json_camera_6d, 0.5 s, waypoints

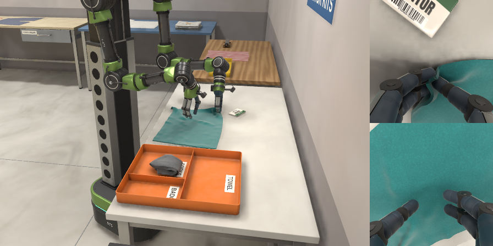R 34 -47 1696, 0 90 43, -60 35 -72, 34, tips 0 -27 146, 12 25 147, -12 25 147. L 177 -74 1865, 0 90 43, -16 42 -89, 0, tips 0 9 144, 12 -4 147, -12 -3 146. Base. Camera 762, 0 -90 -43
{"right": {"position": [0.034, -0.047, 1.696], "rotation": [0.799, 0.257, -0.543, -0.601, 0.349, -0.719], "gripper": 0.034, "thumb": [0.000, -0.027, 0.146], "index": [0.012, 0.025, 0.147], "middle": [-0.012, 0.025, 0.147]}, "left": {"position": [0.177, -0.074, 1.865], "rotation": [0.986, 0.071, -0.148, -0.164, 0.420, -0.892], "gripper": 0.000, "thumb": [0.000, 0.009, 0.144], "index": [0.012, -0.004, 0.147], "middle": [-0.012, -0.003, 0.146]}, "base": [0.000, 0.000, 0.000]}

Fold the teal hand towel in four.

{"right": {"position": [0.083, 0.010, 1.590], "rotation": [0.865, 0.211, -0.456, -0.503, 0.371, -0.781], "gripper": 0.036, "thumb": [0.000, -0.027, 0.146], "index": [0.012, 0.025, 0.147], "middle": [-0.012, 0.025, 0.147]}, "left": {"position": [0.176, -0.073, 1.865], "rotation": [0.987, 0.071, -0.147, -0.164, 0.421, -0.892], "gripper": 0.000, "thumb": [0.000, -0.010, 0.134], "index": [0.012, 0.012, 0.138], "middle": [-0.012, 0.012, 0.138]}, "base": [0.000, 0.000, 0.000]}
